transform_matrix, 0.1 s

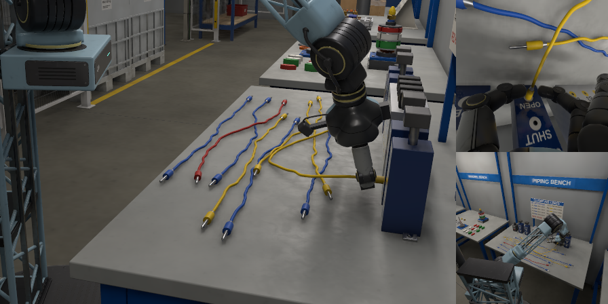R 730 -403 889, 33 23 -92, 10 96 28, 19, tips 0 -22 158, 30 122 159, 0 20 160, -30 123 159. Base. Camera 367 -1426 1293, 9 94 -33, 100 -8 4
matrix: -0.940 0.102 0.325 0.730 0.183 0.956 0.229 -0.403 -0.287 0.275 -0.917 0.889; gripper: 0.019; thumb: 0.000 -0.022 0.158; index: 0.030 0.122 0.159; middle: 0.000 0.020 0.160; ring: -0.030 0.123 0.159
base: 0.000 0.000 0.000

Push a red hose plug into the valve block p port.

matrix: -0.917 0.222 0.332 0.689 0.291 0.941 0.174 -0.394 -0.274 0.256 -0.927 0.910; gripper: 0.020; thumb: 0.000 -0.023 0.159; index: 0.030 0.125 0.157; ring: -0.030 0.124 0.157
